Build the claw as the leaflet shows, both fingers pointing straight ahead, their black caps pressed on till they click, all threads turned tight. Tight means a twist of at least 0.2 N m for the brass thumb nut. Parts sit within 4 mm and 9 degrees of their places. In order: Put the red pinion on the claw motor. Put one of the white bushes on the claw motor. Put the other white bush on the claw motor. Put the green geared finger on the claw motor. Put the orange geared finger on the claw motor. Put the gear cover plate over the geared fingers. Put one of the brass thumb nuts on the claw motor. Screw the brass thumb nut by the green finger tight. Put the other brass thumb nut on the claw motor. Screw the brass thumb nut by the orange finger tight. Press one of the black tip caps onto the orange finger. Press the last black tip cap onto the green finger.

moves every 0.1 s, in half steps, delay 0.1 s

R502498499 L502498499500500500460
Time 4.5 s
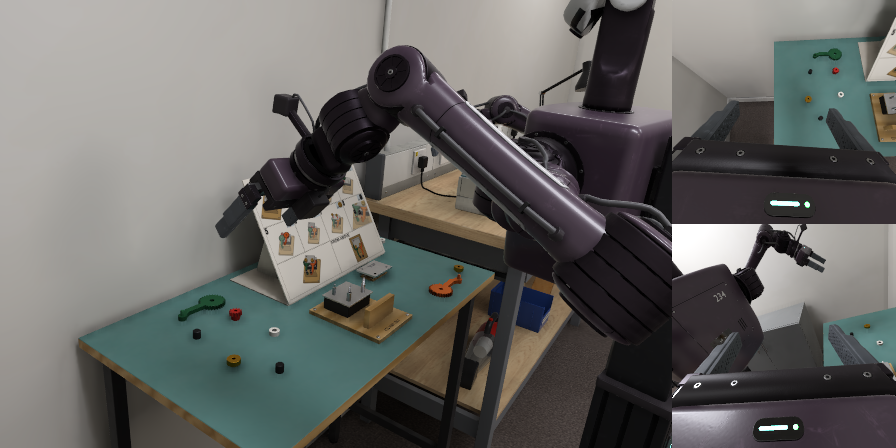C520 R572556537467507406411531533110e672567580 L479567425443573538564510576110e571547356

L500506507500500500460
L498516518501500502460
L492532534503498501500
L487548552503498501460
L483562567503498501465
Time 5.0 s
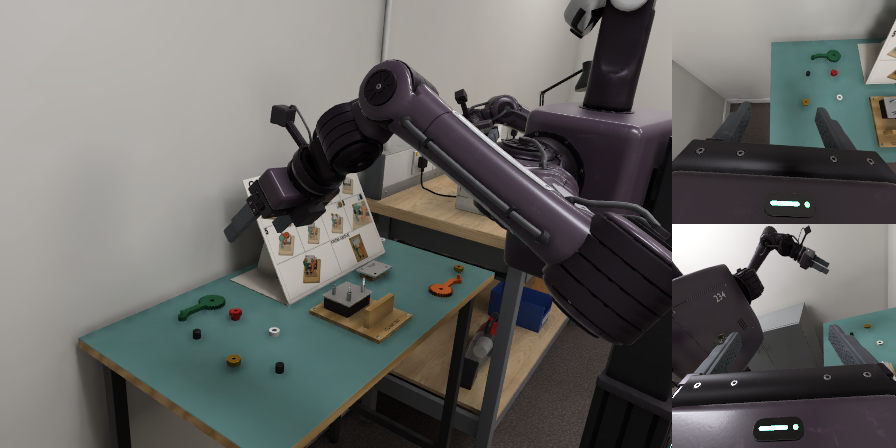C520 R572556536467507406411531533110e672567580 L477574433443573538563509577066e566547357

L480570578506498501500
L479576584506498501500
R503500498 L479576584506498501500e410496517
L479576584507496503500e405500523
L479578584e398498535
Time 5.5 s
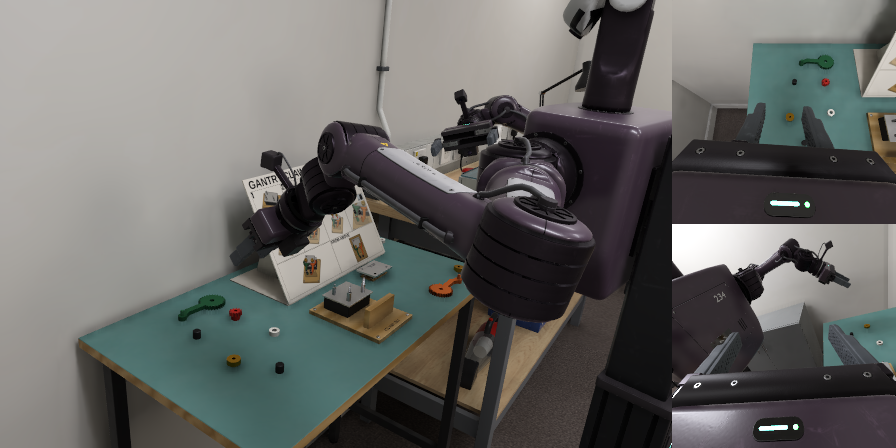C520 R572556536467507406411531533110e672567580 L471595456442570540561506579045e544545361

L479576584504498502500e399500546
L478578585506498501500
L478578585507496503500
L479578584
L479576584506498501500
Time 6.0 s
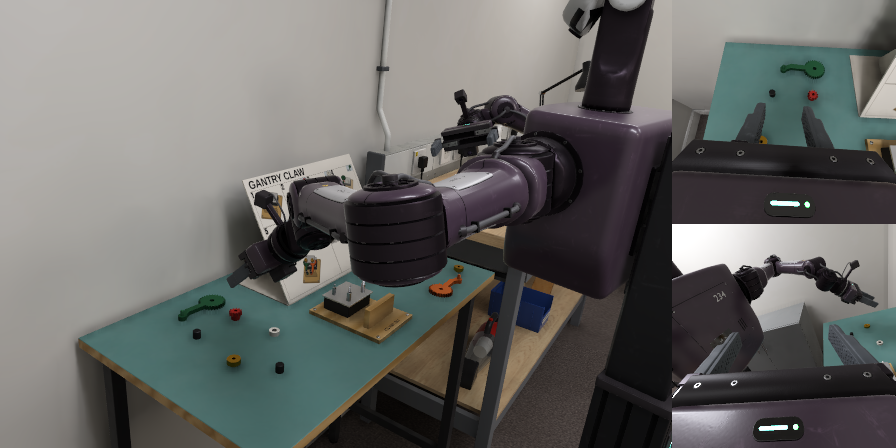C520 R572556536467507406411531533110e672567580 L465617479440568541559503581045e518547377

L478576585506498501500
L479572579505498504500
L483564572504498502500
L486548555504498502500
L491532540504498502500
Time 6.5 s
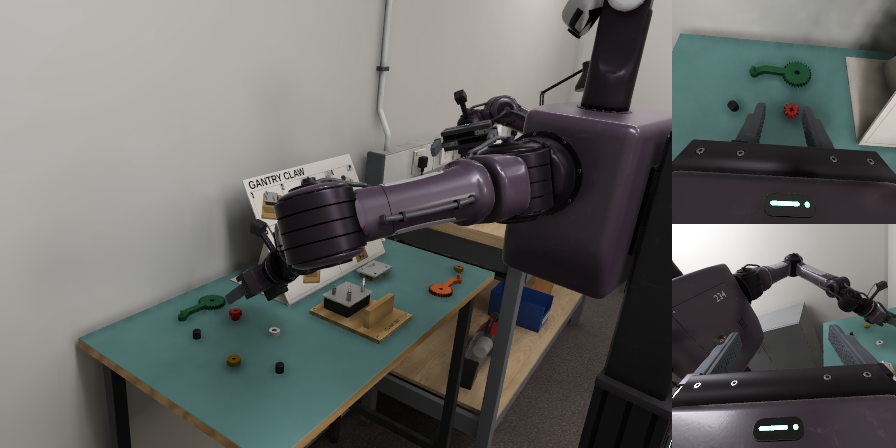C520 R572556537467507406411531533110e673567580 L459635500438566543557501582045e502555398

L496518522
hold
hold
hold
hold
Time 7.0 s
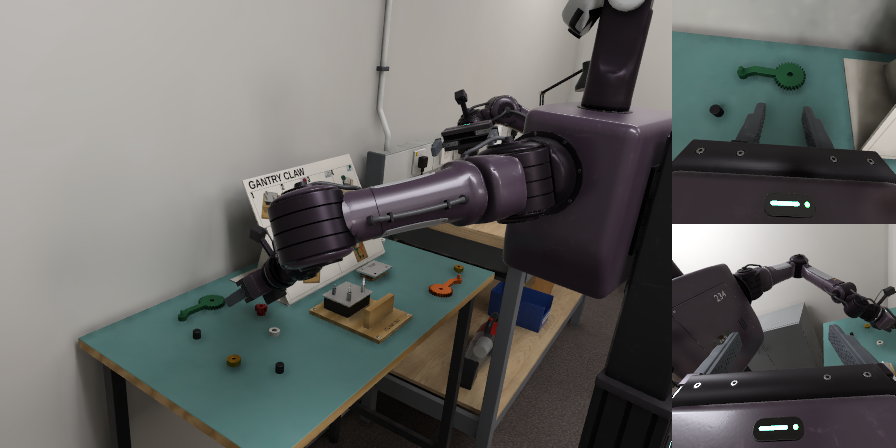C520 R572556536467507406411531533110e673567579 L458638503438565543557500582045e501557401

hold
hold
hold
L507496500500508500500
L513496505499516498500
L519498511498526497500
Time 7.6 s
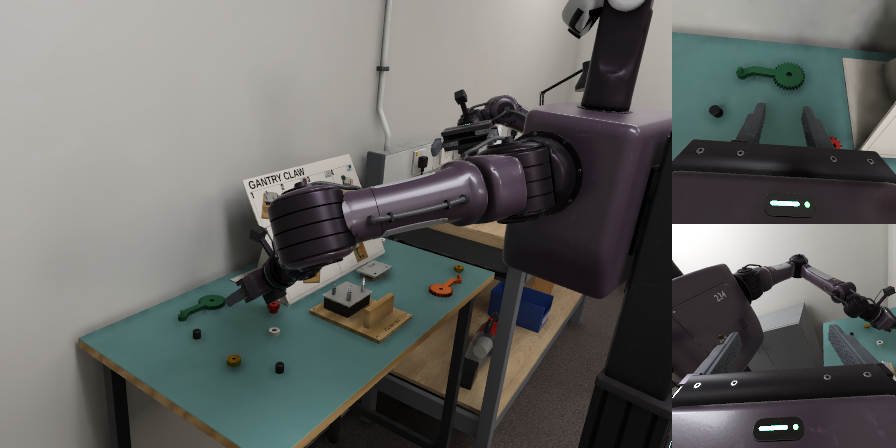C520 R572556537467507406411531533110e673567580 L459638503440566545560500580045e501556400

L527500515498536497500
L535500520498546497500
L540498524495554496500e501490494
L542498523493558497500e497486502
L542498520495556496500
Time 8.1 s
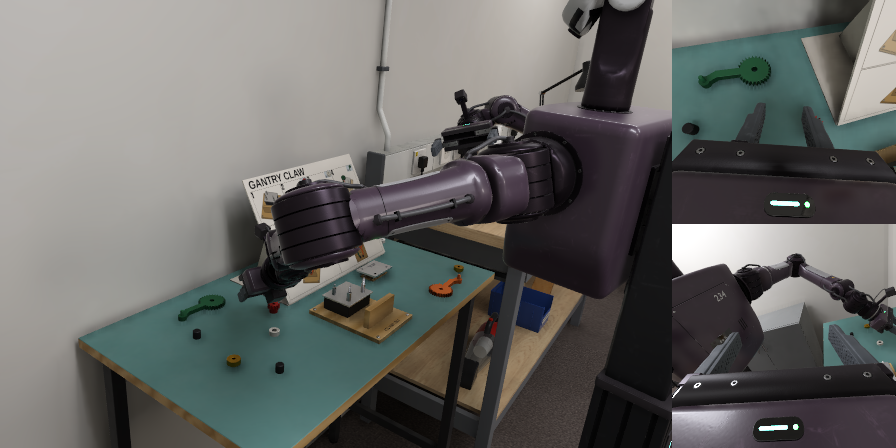C520 R572556536467507406411531533110e673567580 L468638508464569563587500549045e502554397

L538500518495550496500
L532500512496542498500
L524498508497530499500
L516498506497520499500
L509498503
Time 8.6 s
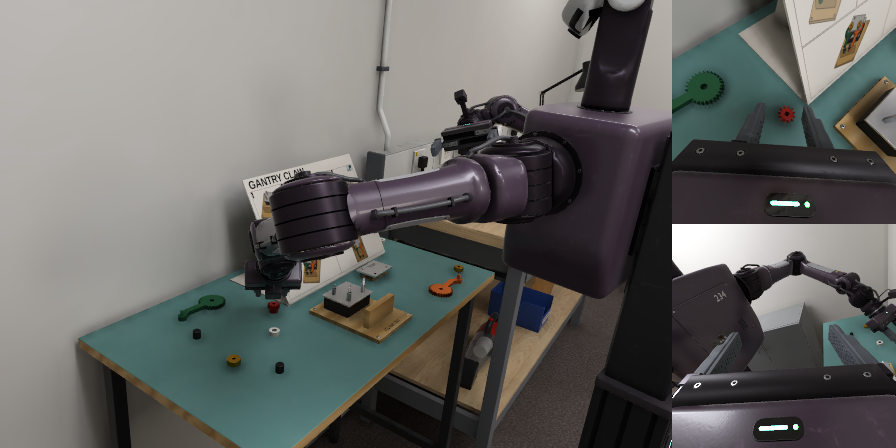C520 R572556537467507406411531533110e673567580 L476638512492572569599500512045e501553400

L506498501500504500500
L502498499
hold
L502498499500502500500
L503504501500516500500
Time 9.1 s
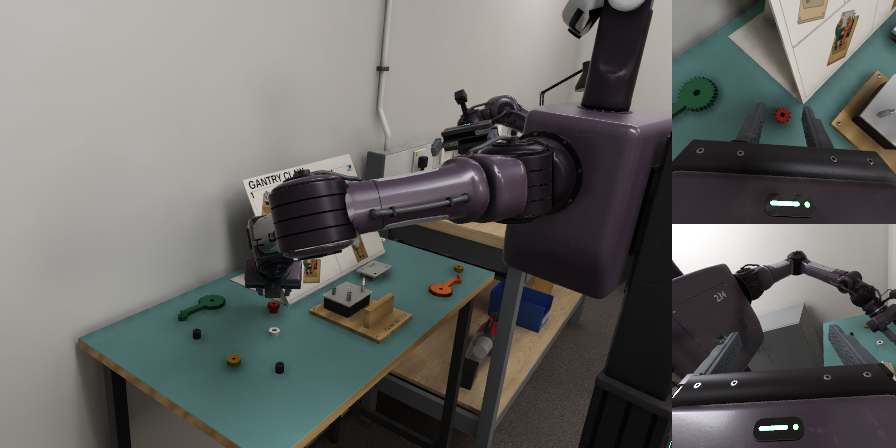C520 R572556536467507406411531533110e673567580 L477638512494573569600500508045e501553400

L502512503500530500500
L502520506500542500500
L503526508500548500500
L503530508500538500500
L503530508500524500468
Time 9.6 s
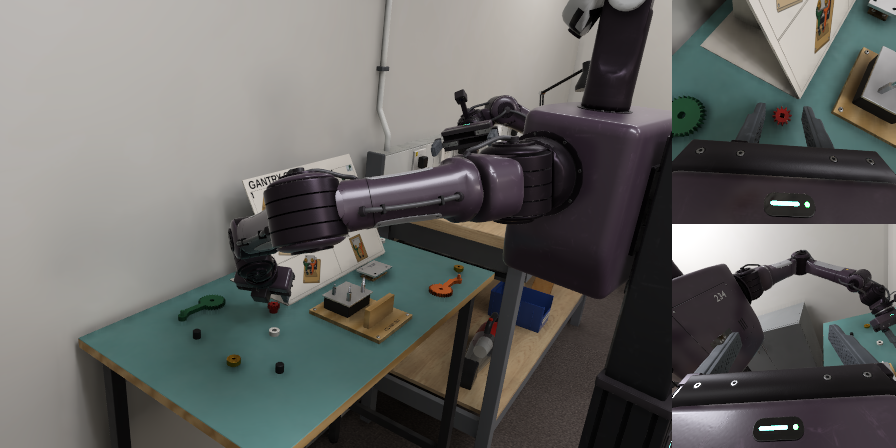C520 R572556537467507406411531533110e673567580 L477643514517573567597500475045e497555410

L504520502
L502504499501502502500
hold
L503498498500500500500
hold
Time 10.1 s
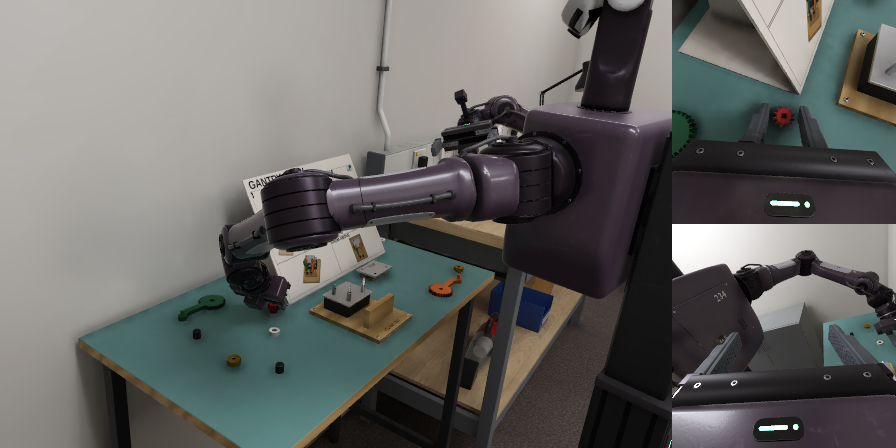C520 R572556536467507406411531533110e673567579 L477647515522572565595500468026e497556412

hold
hold
hold
L502486499
L504470499500496500500
L514454503500484500500
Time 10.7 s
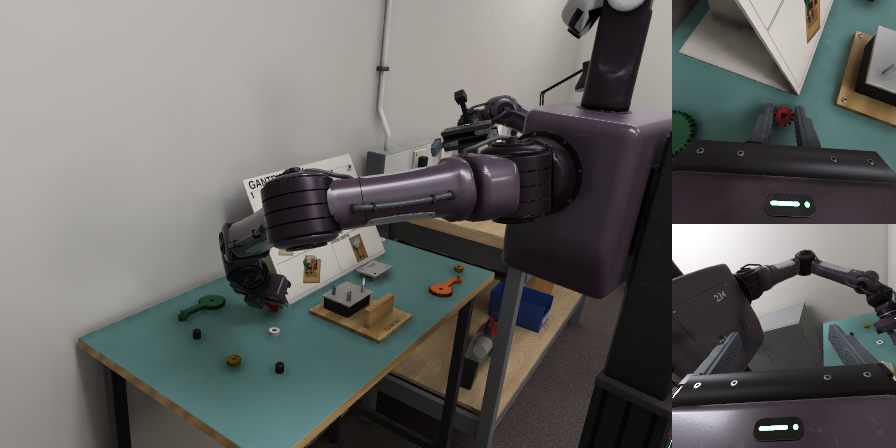C520 R572556537467507406411531533110e673567580 L477644515521572566595500469026e497555411

L528450505500470500500
L542454508500456500500
L549462508500444500500
L552466509501438502500
L552468509500438500500e500498500
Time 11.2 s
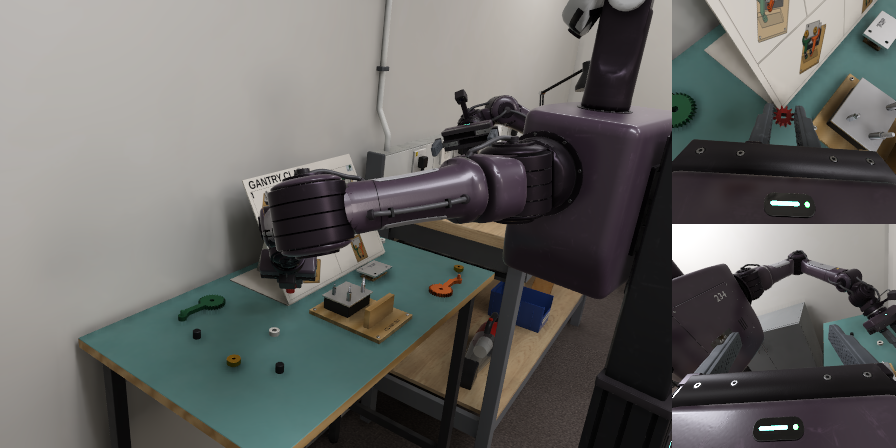C520 R572556536467507406411531533110e673567580 L488633517491573568599500513026e501553400

L551468507500440500500e491496526
L549470505500440500500
L544474501500446500500
L539476500498454501500
L536480500498458501500
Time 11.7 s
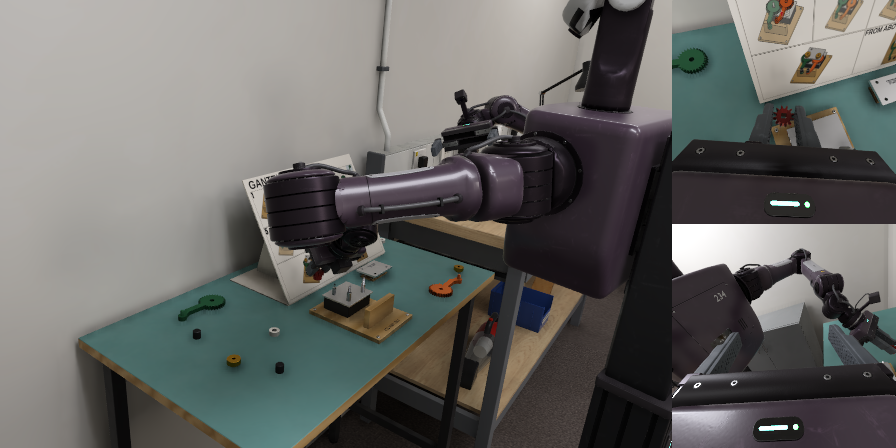C520 R572556537467507406411531533110e673567580 L501625518459573555580499560026e497554411

L532488500498462501500
L529496500498464501500
L523504499498470501500e499516621
L514516500498480501500e501496588
L506520498498488501500e504488555
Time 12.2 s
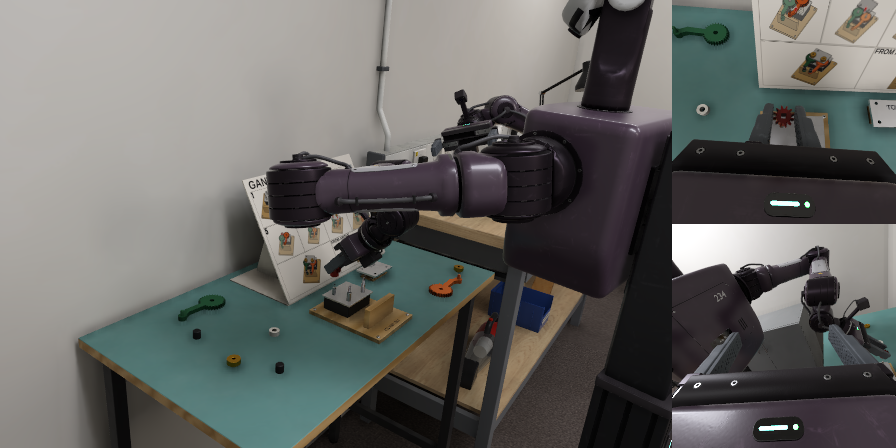C520 R572556537467507406411531533110e673567580 L508625519445573541560499580026e495556440

L502512496e501490526
Le499498506
hold
hold
hold
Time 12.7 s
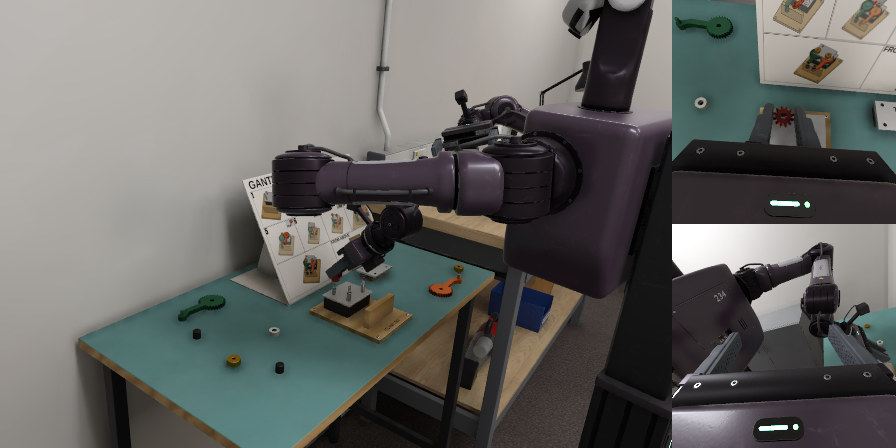C520 R572556537467507406411531533110e673567579 L508627518444573540558500582026e495555443

hold
L499502496
L500506493501500502500e499494498
L501508494e498490501
L501510497e497494499
L501510497e500498500
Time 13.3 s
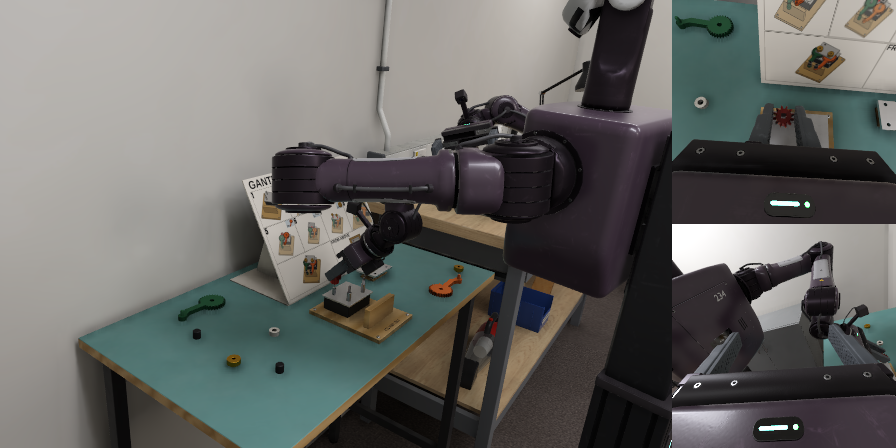C520 R572556537467507406411531533110e673567579 L508629518443572540558500582026e495554443

L502510496e500500500
L503510498e498500501
L502510499
L501508497
L501510497
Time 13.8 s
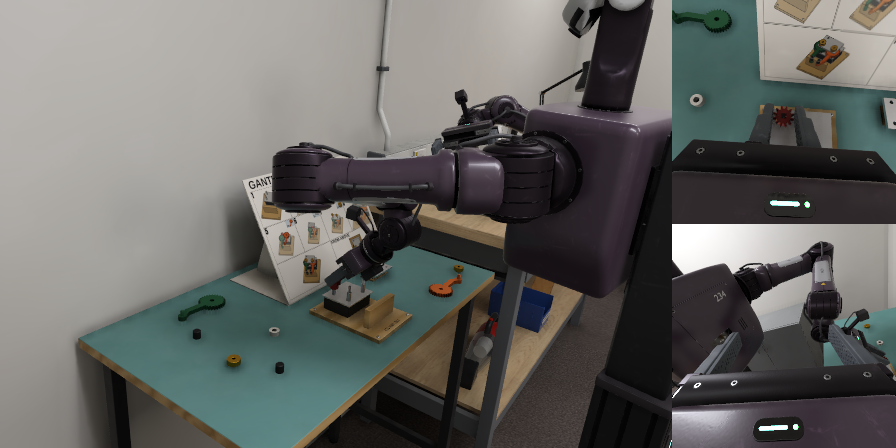C520 R572556537467507406411531533110e673567579 L508632518443572540558500582026e495555443

L502512496
L502510496
L501510497
L501510497
L502508496500500500510
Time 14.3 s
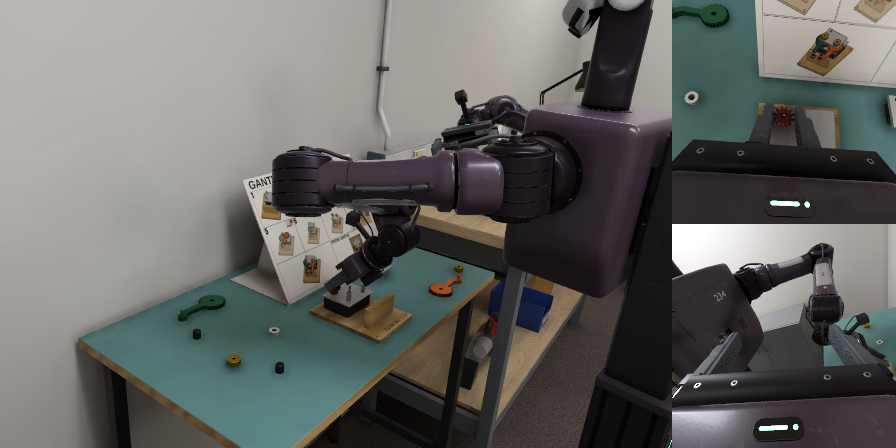C520 R572556537467507406411531533110e673567579 L508635518443572540558500582026e495556443

L501504494500500500507
hold
hold
hold
L501500497
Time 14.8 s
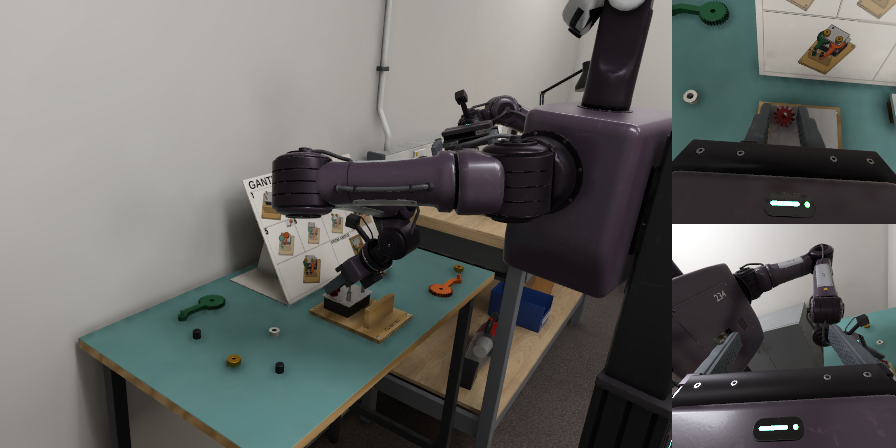C520 R572556537467507406411531533110e673567579 L508636517443572540558500582033e495556442

hold
hold
hold
hold
L502482499
L501464497
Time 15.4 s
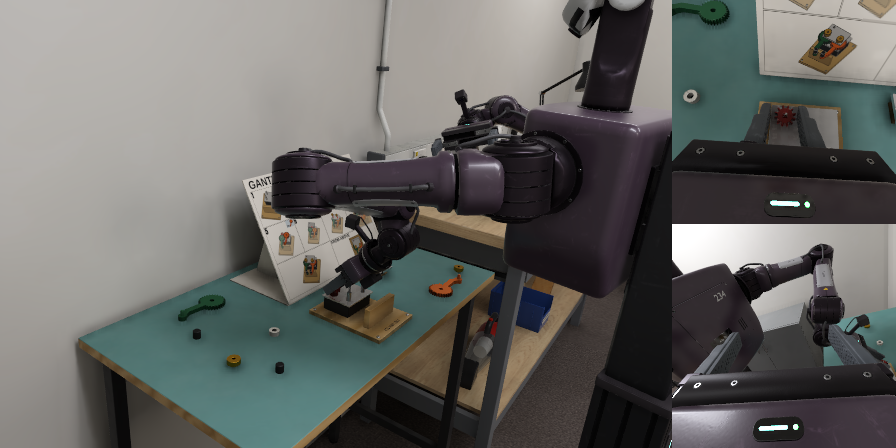C520 R572556537467507406411531533110e673567579 L508635518444572540558500582033e495556442

L493448490e496460498
L483446478501500502508e492440481
L461478456e491458426
L443518437501498502500e498486379
L435536428502498503500e512498360
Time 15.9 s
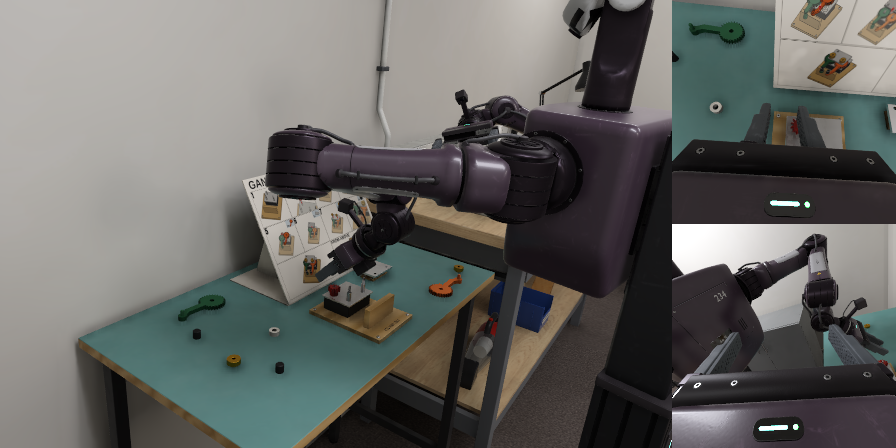C520 R573556537467507406411531533110e673567579 L500628510443571540558500582041e494547428

L438538429504500502500e525500355
L442534435504500502500e536514367
L443530440503500505500e543522392
L450528447e537518422
L463520460502500503500e528514448
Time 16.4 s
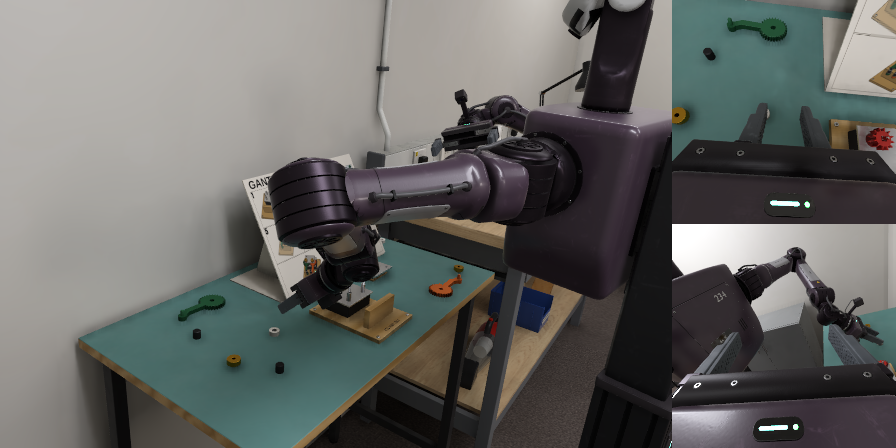C520 R572556536467507406411531533110e673567580 L484637493441569541557500582041e503550396

L478512474e517510472
L491506487
hold
hold
hold
hold
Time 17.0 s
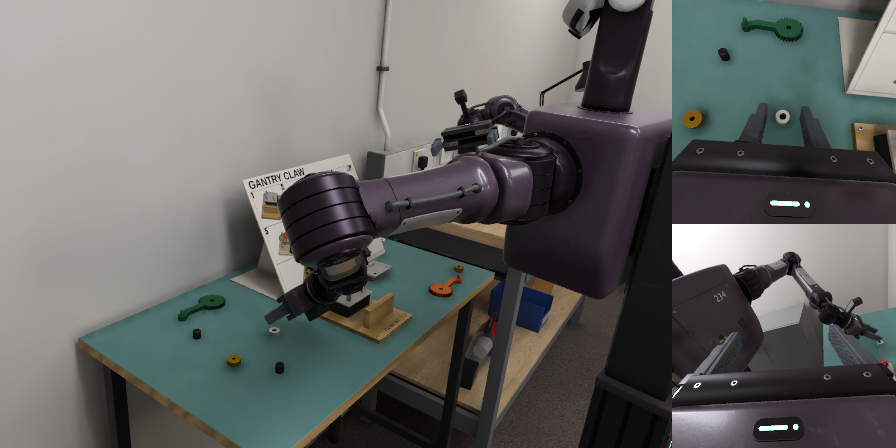C520 R572556537467507406411531533110e673567580 L481639490440568542557500582041e505551392

hold
L504500499
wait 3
L498508501
L497518502
L494528502e492516517
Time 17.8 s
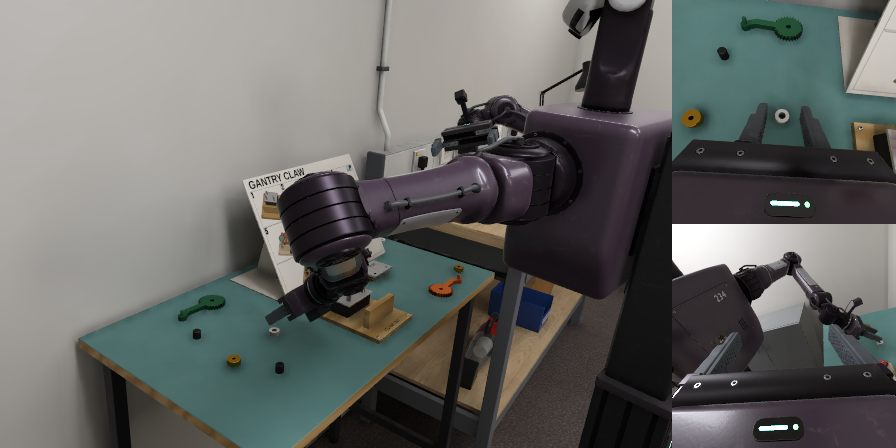C520 R572556536467507406411531533110e673567580 L481641490440568542557500582041e504552394

L492532503
L493528504
L495520503
hold
L502502499
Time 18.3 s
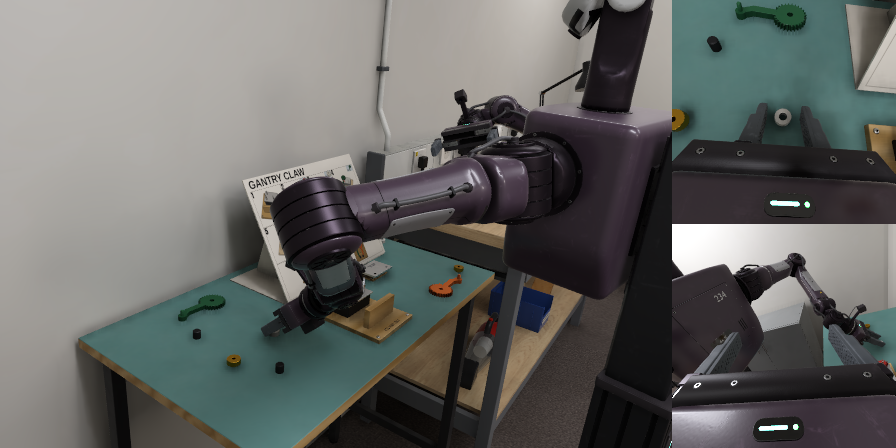C520 R572556537467507406411531533110e673567580 L479648491440568542557500582041e502555397

hold
L502498499500500500460
hold
hold
hold
hold
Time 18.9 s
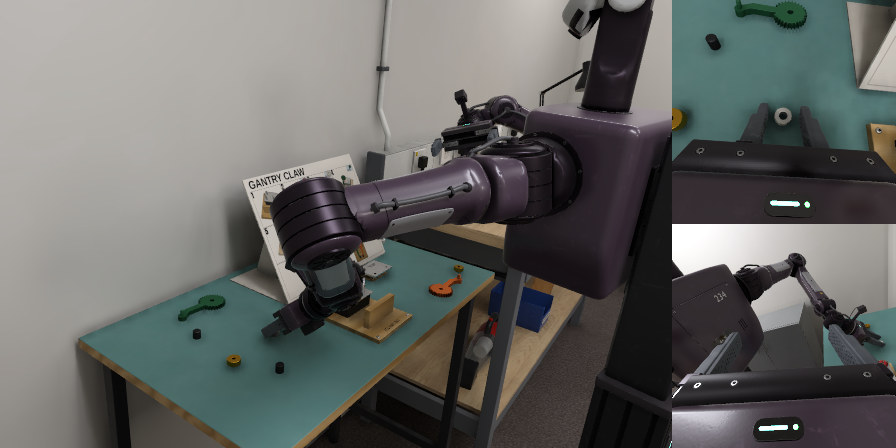C520 R572556537467507406411531533110e673567580 L479648491440568542557500582024e502555398

hold
hold
hold
L502482499
L504464499501502502500
L516444509500508500500
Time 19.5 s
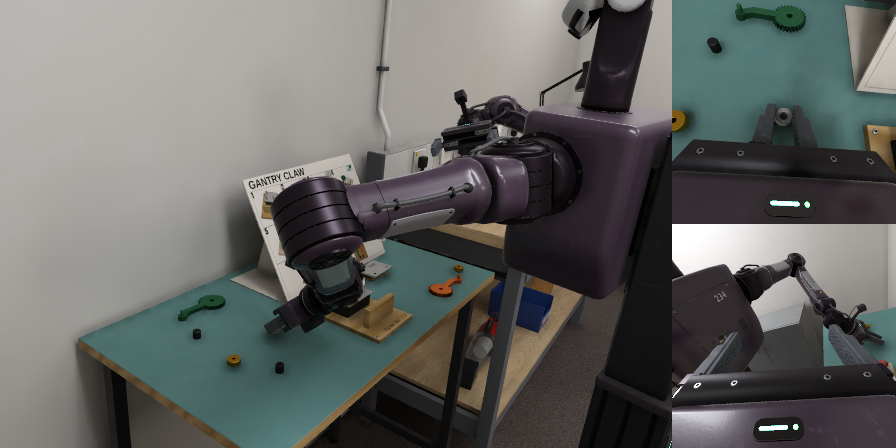C520 R572556537467507406411531533110e673567580 L479644491440568542557500582021e503553395

L534432523500518500500
L561438544498532501500
L586452563498546501500
L598462571500552500500
L601464572502554499500
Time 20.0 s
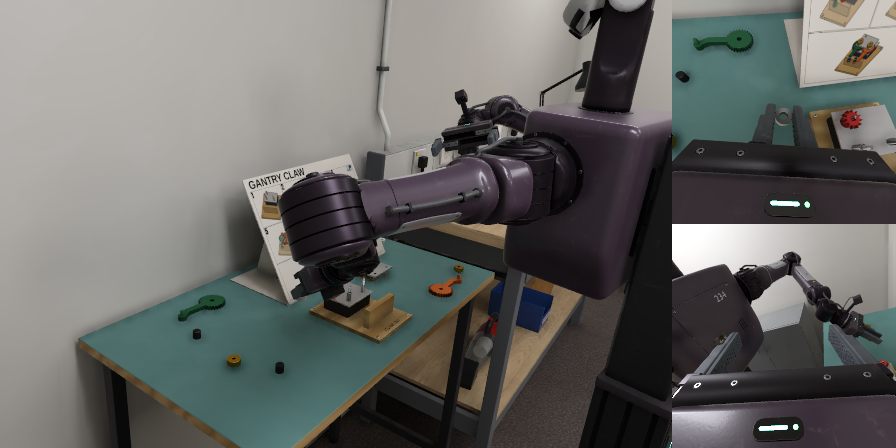C520 R572556537467507406411531533110e673567580 L497630504457568559581501559021e504551393

L603464571502556499500
L601468567500554500500
L593476560500550500500
L578490551499542498500e476494557
L550510531499526498500e482500546
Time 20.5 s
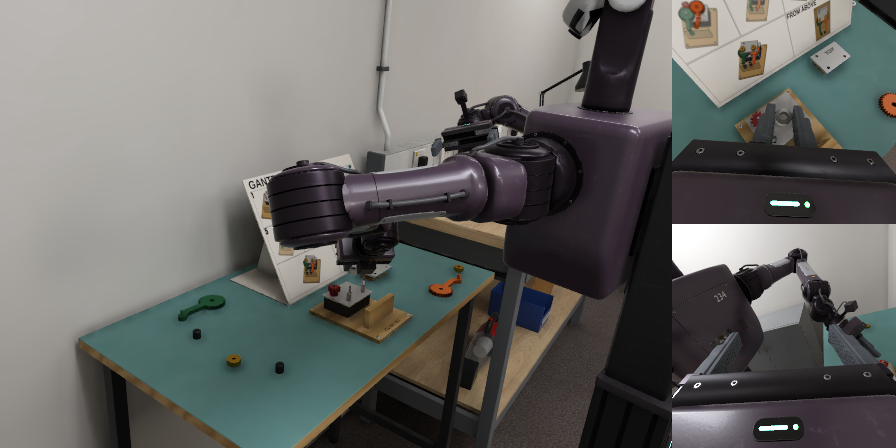C520 R572556537467507406411531533110e673567580 L522623522489568572599500515021e498550405

L523524513500512500500e490508524
L510518501e499510513
L502504499e496500505
hold
hold
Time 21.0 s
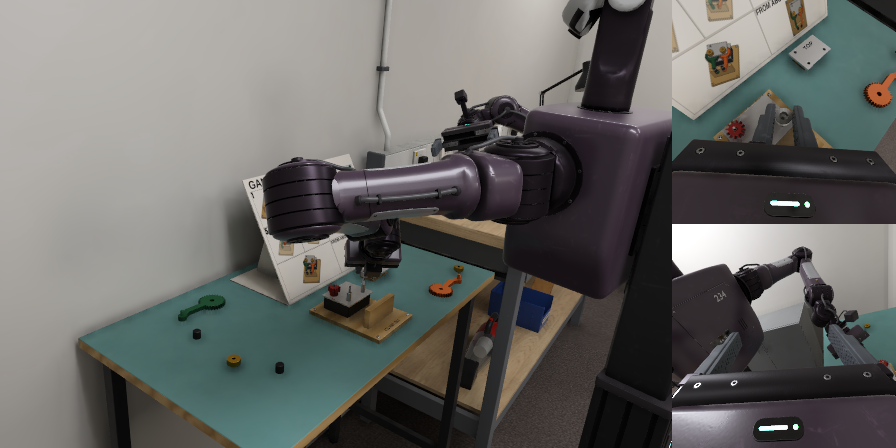C520 R572556536467507406411531533110e673567580 L525626524493568573600500509021e497551409

hold
hold
hold
L501498497
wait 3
L502502499502500499500
L502504499
L501508497
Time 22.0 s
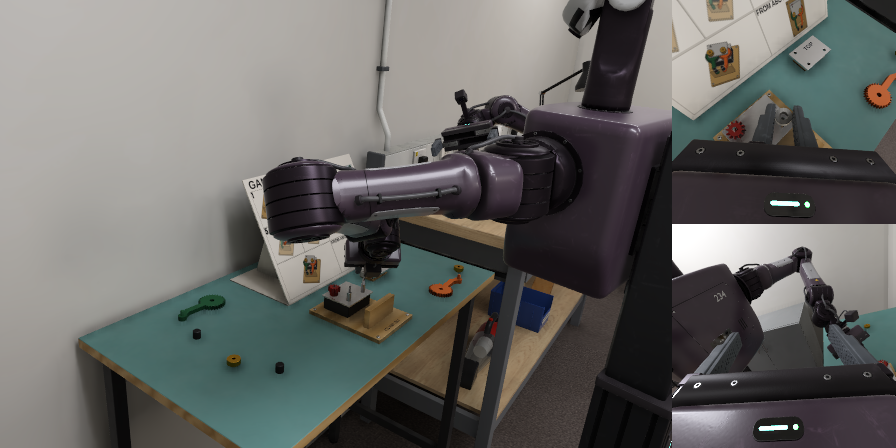C520 R572556537467507406411531533110e673567580 L525627524493568573600500509021e497552408

L501510497
L502510499
L502510499
L499510498
L499510498
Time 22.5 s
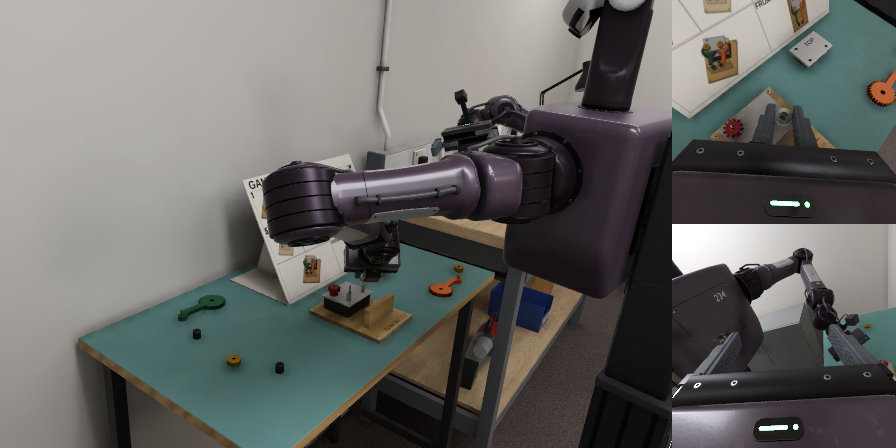C520 R572556537467507406411531533110e673567580 L525630524493568573600500509021e497553409

L502510499
L503510498
L502508499
L502510499
L501512497
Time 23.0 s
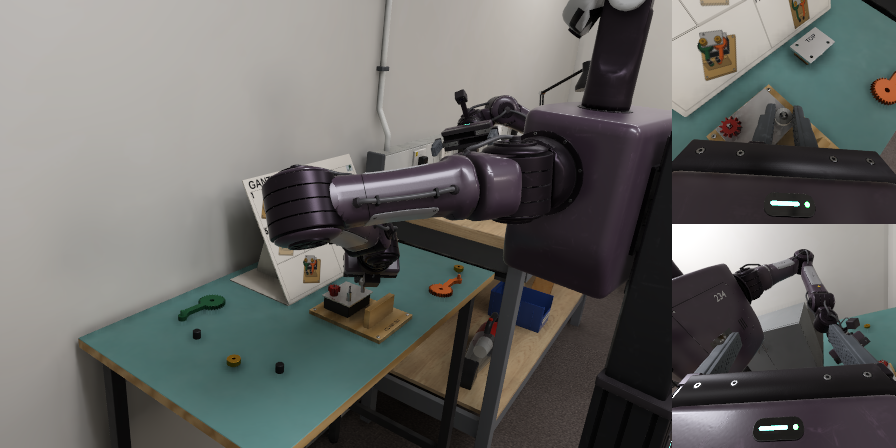C520 R572556537467507406411531533110e673567580 L525633524493568573600500509021e497554410

L501510497
L501510497
L501510497
L501510497
L501510497500500500510
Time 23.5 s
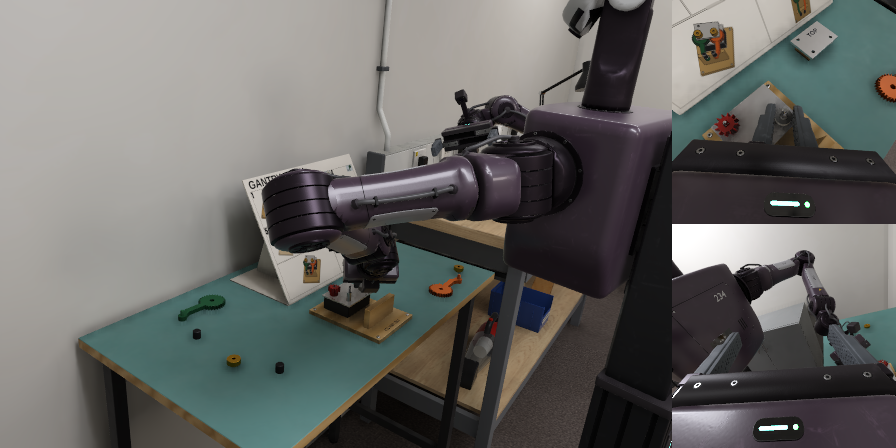C520 R572556537467507406411531533110e673567580 L525636524494568573600499509021e497556411

L501508497498500501507
hold
L502498499500500500500
hold
hold
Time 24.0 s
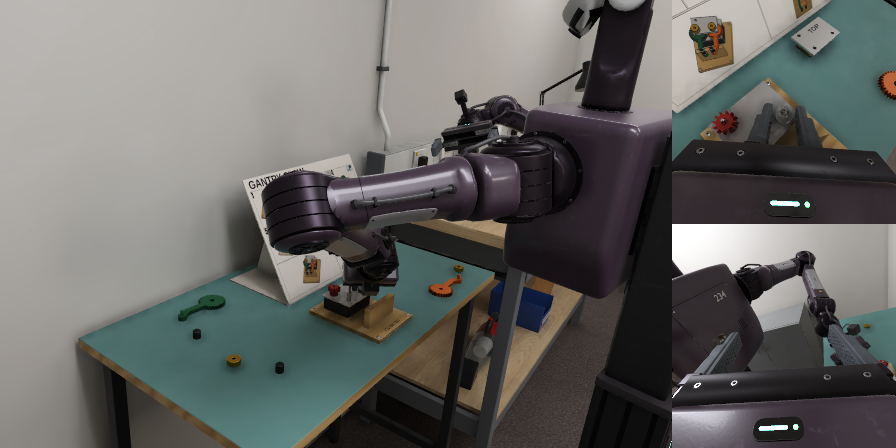C520 R572556537467507406411531533110e673567580 L525637524494568573600500509028e497556411

R497510509503508501460 L502482499
R491524523506516501460 L499462498
R485540539510526501460 L491444489500498500500
R476554554513534501500 L477434480501494502500
R469566569516544499500 L445454458503488501500
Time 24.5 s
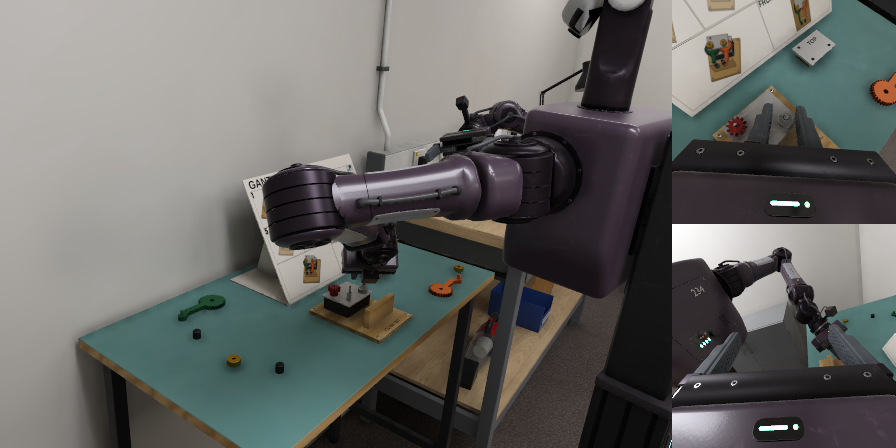C520 R568565545450513414419528551102e679566577 L523626522492568573599500511028e499552405

R465576581518550495460 L417484438503484501500
R465580584518552495460 L405498427503482501500
R464582587517554493467 L401500424503480501500
R468582589518556490500 L399500426503480501500
R469582591517556489500 L404500429504480502500
